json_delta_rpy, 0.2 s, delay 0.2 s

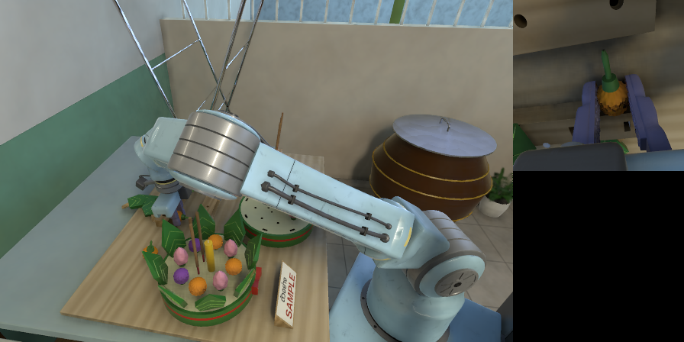R 601 94 29, -11 -5 -99, -46 89 0, 23. Base. Camera 121 448 547, 47 -68 -56, -82 -57 1

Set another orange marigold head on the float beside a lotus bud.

{"arm": {"position": {"x": -6.0, "y": -6.2, "z": 16.5}, "rotation": {"roll": 3.2, "pitch": 2.9, "yaw": 5.3}, "grip": 0.26}}
